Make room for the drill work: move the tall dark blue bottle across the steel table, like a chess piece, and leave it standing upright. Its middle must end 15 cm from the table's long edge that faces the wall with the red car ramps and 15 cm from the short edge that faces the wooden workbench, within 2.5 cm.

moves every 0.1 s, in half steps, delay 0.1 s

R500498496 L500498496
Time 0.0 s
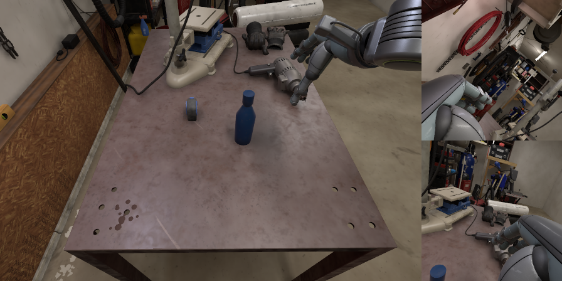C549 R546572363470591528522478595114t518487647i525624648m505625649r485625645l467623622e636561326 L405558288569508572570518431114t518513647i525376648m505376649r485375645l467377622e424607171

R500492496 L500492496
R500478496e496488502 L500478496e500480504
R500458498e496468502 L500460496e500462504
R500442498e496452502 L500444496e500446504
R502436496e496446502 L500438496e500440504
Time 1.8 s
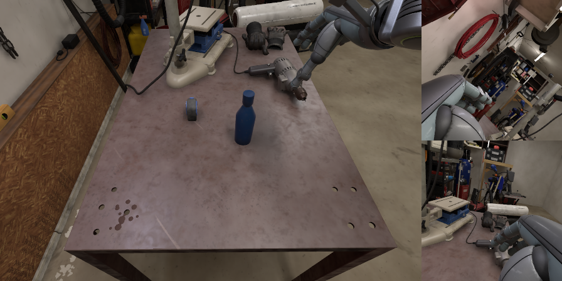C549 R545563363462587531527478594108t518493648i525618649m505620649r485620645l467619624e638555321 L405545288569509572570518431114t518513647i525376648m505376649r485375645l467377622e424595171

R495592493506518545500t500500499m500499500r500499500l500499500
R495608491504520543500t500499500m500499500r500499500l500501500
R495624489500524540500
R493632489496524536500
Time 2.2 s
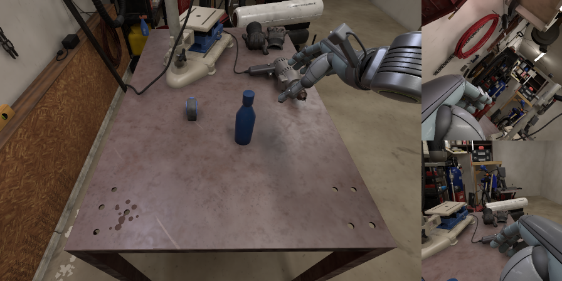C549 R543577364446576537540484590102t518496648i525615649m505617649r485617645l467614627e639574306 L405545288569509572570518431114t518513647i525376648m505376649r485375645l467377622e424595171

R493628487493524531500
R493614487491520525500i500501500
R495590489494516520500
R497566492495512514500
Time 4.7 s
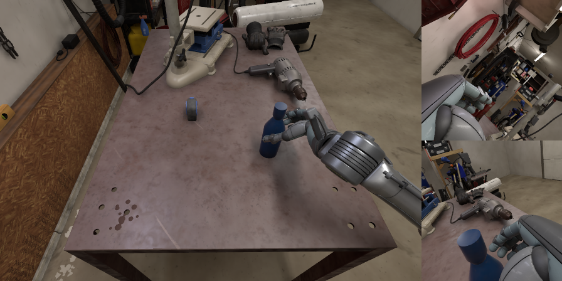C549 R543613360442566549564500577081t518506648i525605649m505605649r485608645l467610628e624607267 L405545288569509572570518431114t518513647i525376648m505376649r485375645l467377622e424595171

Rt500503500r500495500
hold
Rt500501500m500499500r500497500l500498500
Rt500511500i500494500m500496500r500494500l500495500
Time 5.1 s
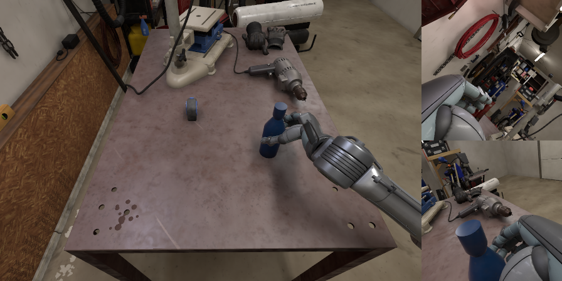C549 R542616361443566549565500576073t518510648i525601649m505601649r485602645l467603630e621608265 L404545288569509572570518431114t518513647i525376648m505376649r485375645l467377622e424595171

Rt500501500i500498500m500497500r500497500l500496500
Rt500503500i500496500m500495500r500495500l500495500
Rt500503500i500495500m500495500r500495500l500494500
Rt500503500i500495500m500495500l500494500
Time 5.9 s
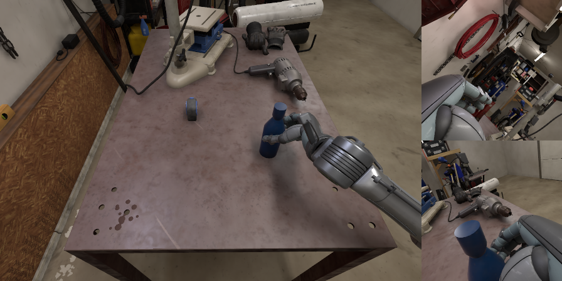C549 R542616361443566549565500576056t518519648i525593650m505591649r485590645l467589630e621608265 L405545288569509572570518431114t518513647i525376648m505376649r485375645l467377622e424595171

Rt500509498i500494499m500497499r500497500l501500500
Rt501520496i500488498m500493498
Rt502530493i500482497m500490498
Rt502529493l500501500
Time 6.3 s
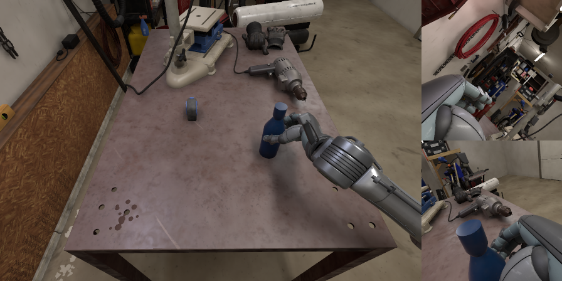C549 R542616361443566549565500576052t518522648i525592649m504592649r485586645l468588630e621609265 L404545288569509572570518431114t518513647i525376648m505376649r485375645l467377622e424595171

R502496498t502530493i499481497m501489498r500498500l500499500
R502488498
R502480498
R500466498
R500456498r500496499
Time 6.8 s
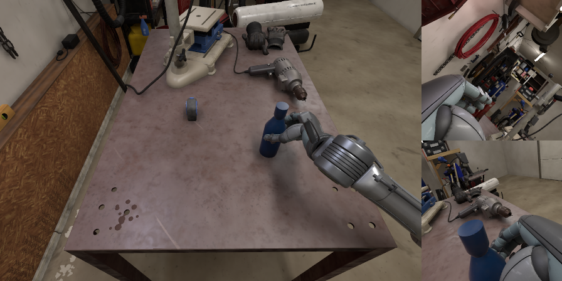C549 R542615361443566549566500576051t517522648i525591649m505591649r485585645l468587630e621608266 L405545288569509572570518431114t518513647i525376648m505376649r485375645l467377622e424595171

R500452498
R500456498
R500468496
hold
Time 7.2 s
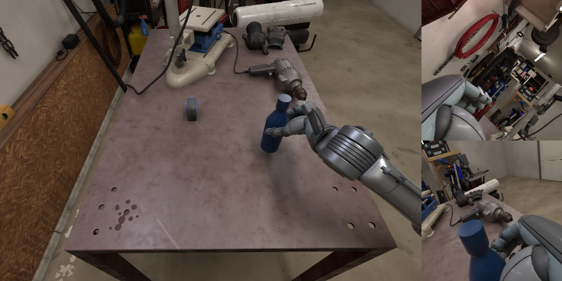C549 R542608361443566549565500576051t518522648i525591649m505591649r485584644l468587630e622607270 L405545288569509572570518431114t518513647i525376648m505376649r485375645l467377622e424595171

hold
hold
hold
hold
R487492493500498500500
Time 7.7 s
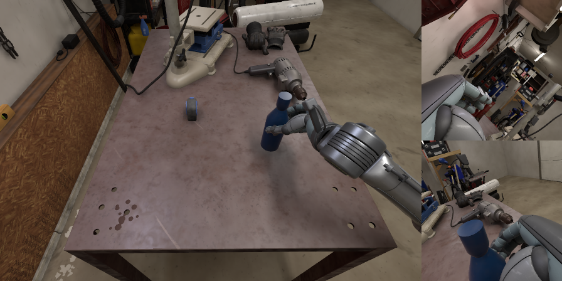C549 R542607361443566549565500576051t518522648i525591649m505591649r485584644l468587630e623606272 L405545288569509572570518431114t518513647i525376648m505376649r485375645l467377622e424595171

R469488487500494500500t504531492r500498500
R442486476500486500500
R421484468500480500500
R397484462500472500500
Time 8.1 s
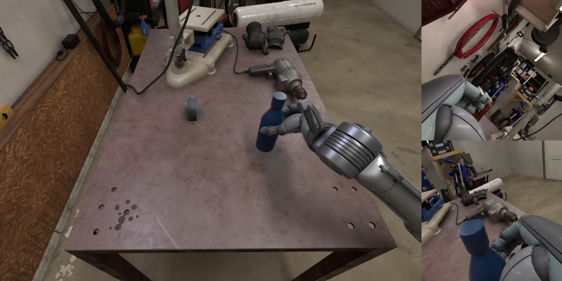C549 R537606359441566547562500578051t518522648i525591649m505591649r485583645l468587630e619608271 L405545288569509572570518431114t518513647i525376648m505376649r485375645l467377622e424595171

R384484456500464500500
R376486456500458500500m500489497r500499500
R376488456500454500500
R380490456502452502500
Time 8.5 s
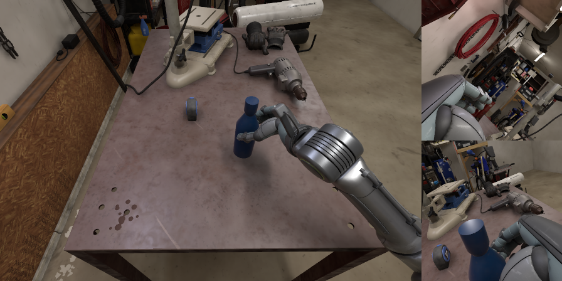C549 R518604352434566535546500589051t519522648i525591649m504591649r485584645l468587630e605613268 L404545288569509572570518431114t518513647i525376648m505376649r485375645l467377622e424595171

R382492458502450502500
R384494458500450502500
R385496461500450502500
R382496458500450502500
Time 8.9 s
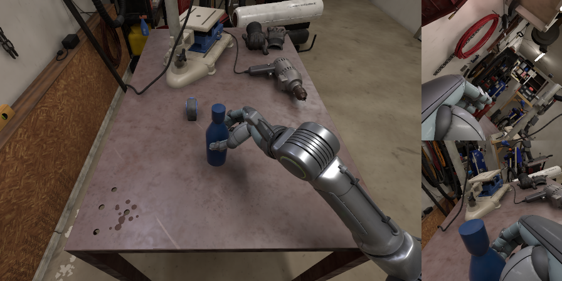C549 R499604345427566516522500598051t519522648i525591649m504591649r485584645l468587630e593615267 L404545288569509572570518431114t518513647i525376648m505376649r485375645l467377622e424595171

R382498458500450502500t502530492
R376498456500450502500
R372500455500452500500
R370504455500456500500
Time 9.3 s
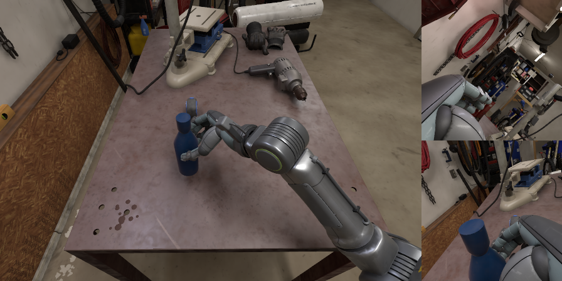C549 R479604338425566496495500600051t519522648i525591649m504591649r485584645l468587630e582615269 L404545288569509572570518431114t518513647i525376648m505376649r485375645l467377622e424595171

R372506455500462500500
R382510456500472502500
R392514459500480502500
R409522463
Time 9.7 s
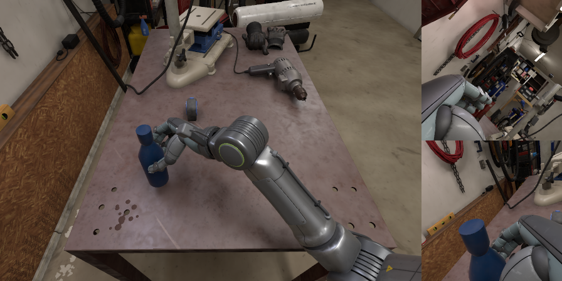C549 R459606331427566482475500597051t519522648i525591649m504591649r485584645l468587630e566614269 L404545288569509572570518431114t518513647i525376648m505376649r485375645l467377622e424595171

R425528468
R448536477
R467540485
R485536492
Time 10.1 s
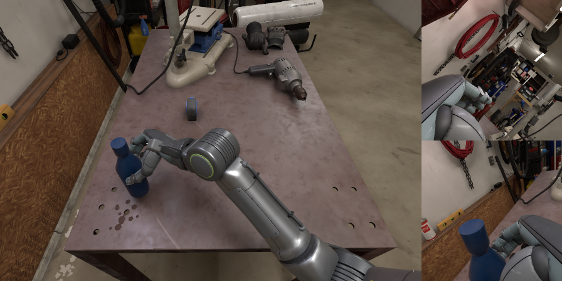C549 R447611326428566479472500596051t519522648i525591649m504591649r485584645l468587630e555613263 L404545287569508572570518431114t518513647i525376648m505376649r485375645l467377622e424595171

R494528495t501529493
R500516498
hold
hold
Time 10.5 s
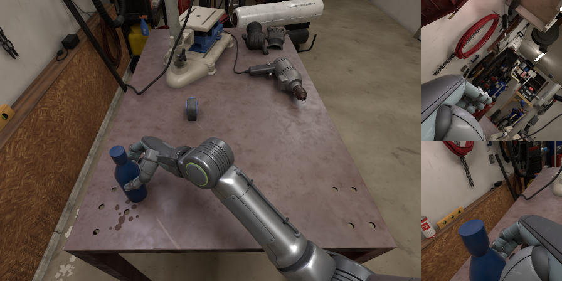C549 R445616326428566479472500596051t518522648i525591649m504591649r485584645l468587630e554613260 L404545288569509572570518431114t518513647i525376648m505376649r485375645l467377622e424595171

hold
R502500500t501515498i500491499m500494499r500499500
Rt499500500i499500500m500499500r500499500
Rt500499500i500501500m500501500r500501500l500501500
Ri500501500
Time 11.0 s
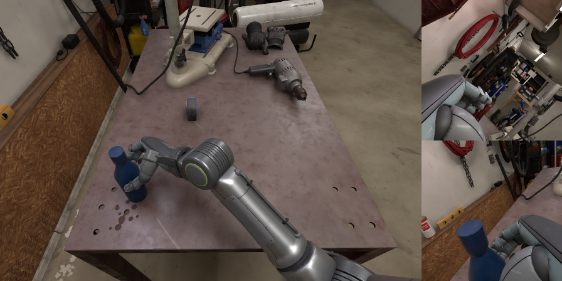C549 R445616326428566479472500596054t518520648i525592650m504591649r485583645l468587630e554613260 L404545287569508572570518431114t518513647i525376648m505376649r485375645l467377622e424595171

R504500498t500501500i500501500m500501500r500502500l500502500
Rt500500499i500501500m500502500r500502500l500502500
Rt500496500i500505500m500505500r500506500l500506500
Rt500491500i500509500m500508500r500512500l500512500
Rt500490500m500507500r500514500l501509500
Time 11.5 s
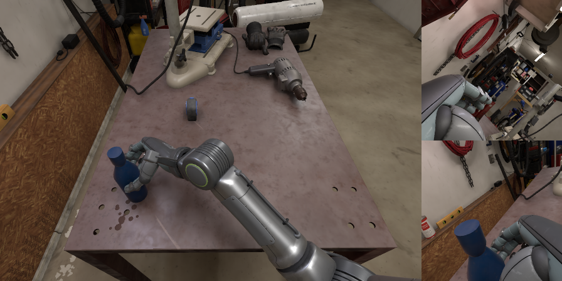C549 R445616326428566479472500596058t518518648i525595650m504594649r485587645l468590630e554613260 L404545287569508572570518431114t518513647i525376648m505376649r485375645l467377622e424595171

R502498500t500495500i500503500m501504500
Ri500499500m501500500l500503500
Rt500501500l499503500
R506496501t500497500i500502500m500503500r500504500l499507500
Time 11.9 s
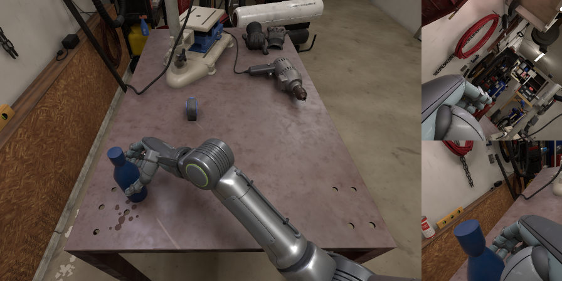C549 R446616326428566479472500596073t518510648i525601650m505601649r485601645l468601630e554613260 L404545287569508572570518431114t518513647i525376648m505376649r485375645l467377622e424595171

R514494501t500494500i500506500m500507500r500507500l500505500
R526490505t500490500i500510500m500510500r500510500l501506499
R537484510t500489500i500511500m500511500r500511500l500509497
R551478513t500489500i500511500m500511500r500511500l499511496
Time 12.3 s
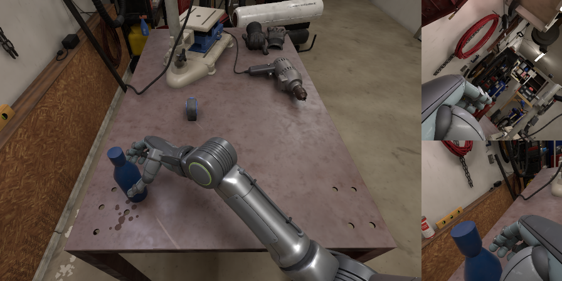C549 R448615326428566479472500596088t518503648i525609650m505608649r485609645l468608629e555614261 L404545287569508572570518431114t518513647i525376648m505376649r485375645l467377622e424595171

R564472518t500490500i500509499m500510499r500509500l499510496
R578466522
R590462525m500503500
R596462528i500501500
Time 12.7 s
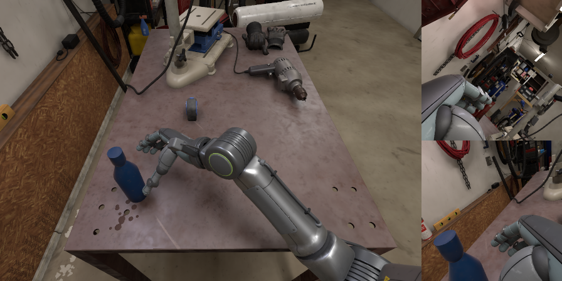C549 R458611329428566480472500596111t518491648i525619649m505620649r485620645l467619624e563614265 L404545287569508572570518431114t518513647i525376648m505376649r485375645l467377622e424595171

R598468528
R588476525
R570486519
R549490511
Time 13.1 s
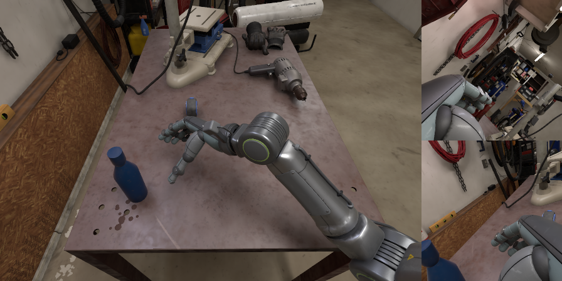C549 R472606334428566479472500596111t518491648i525620649m505620649r485620645l467620624e578614274 L404545288569509572570518431114t518513647i525376648m505376649r485375645l467377622e424595171

R528496505
hold
hold
hold
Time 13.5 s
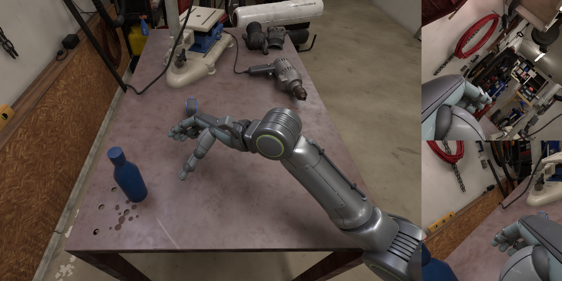C549 R477606335428566479472500596111t518491648i525620649m505620649r485620645l467620624e586613277 L404545288569509572570518431114t518513647i525376648m505376649r485375645l467377622e424595171

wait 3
R502498500
hold
hold
R502498498
hold
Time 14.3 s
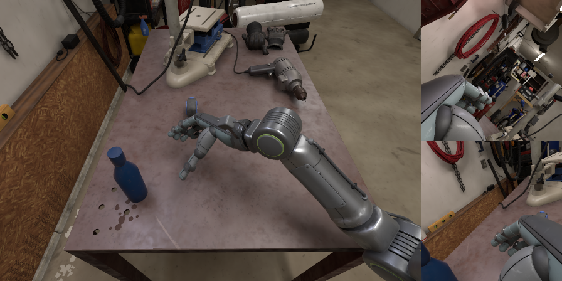C549 R477606335428566479472500596111t518491648i525620649m505620649r485620645l467620624e586612277 L404545288569509572570518431114t518513647i525376648m505376649r485375645l467377622e424595171

hold
hold
hold
hold
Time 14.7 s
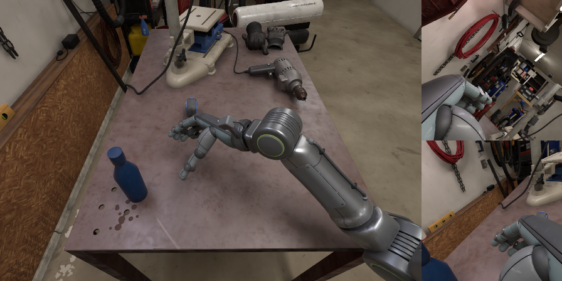C549 R477606335428566479472500596111t518491648i525620649m505620649r485620645l467620624e586612277 L404545288569509572570518431114t518513647i525376648m505376649r485375645l467377622e424595171

hold
hold
hold
hold
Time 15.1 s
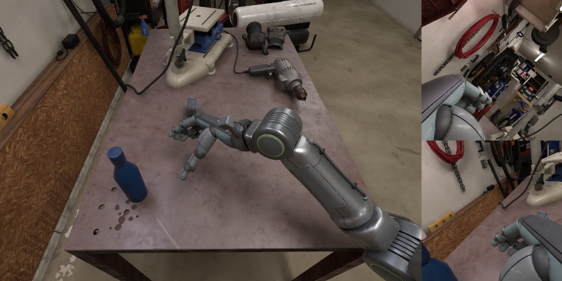C549 R477606335428566479472500596111t518491648i525620649m505620649r485620645l467620624e586612277 L404545288569509572570518431114t518513647i525376648m505376649r485375645l467377622e424595171

done
